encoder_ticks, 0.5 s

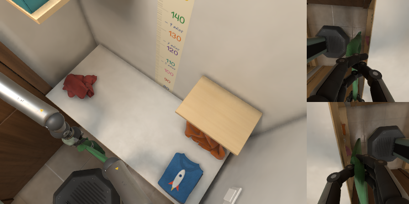R joints 79 25 -125 103 -53 -18 -15, 404 -129 43, 0 1 -100, -100 0 0, 0, tips 0 -5 143, 23 1 143, 0 12 149, -23 0 144. L joints 93 27 -127 116 -56 -12 -6, 402 134 129, 0 0 -100, 100 -1 0, 0, tips 0 -9 140, 23 14 139, 0 -19 152, -23 13 139. Torso joints 865. Base. Camera 494 -283 1176, 28 21 -94, 61 -79 1
2947,2337,630,3222,1449,1840,1873,0,0,-5,143,23,1,143,0,12,149,-23,0,144,3104,2353,609,3362,1407,1910,1974,0,0,-9,140,23,14,139,0,-19,152,-23,13,139,865,0,0,2048

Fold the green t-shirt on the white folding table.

2944,2333,631,3208,1452,1845,1865,0,0,3,139,23,2,143,0,-2,143,-23,0,144,3093,2354,622,3332,1401,1920,2033,0,0,-25,127,23,14,139,0,17,136,-23,12,139,865,0,0,2048
